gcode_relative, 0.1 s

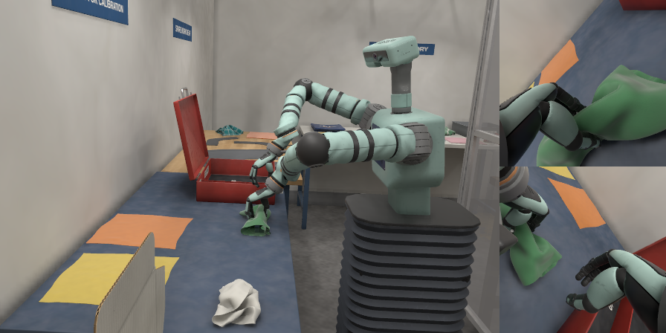R 486 -56 99, -8 -2 -100, 96 27 -8, 24, tips 13 21 104, 18 58 105, 3 58 105. L 501 98 20, 2 1 -100, -99 -16 -2, 24, tips 9 -11 105, 18 -46 107, 1 -48 107. Base. Camera 457 1514 528, 5 -97 -23, -100 -6 4

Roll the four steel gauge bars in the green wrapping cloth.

T1 G91 G1 X0.0 Y0.0 Z0.0 A0.0 B0.0 C0.0 S24.3
T2 G91 G1 X0.0 Y0.0 Z0.0 A0.0 B0.0 C0.0 S22.0
T2 M100 (thumb) -1.0 22.5 5.5
T2 M100 (index) 1.3 -21.1 3.6
T2 M100 (middle) -0.8 -16.2 1.9
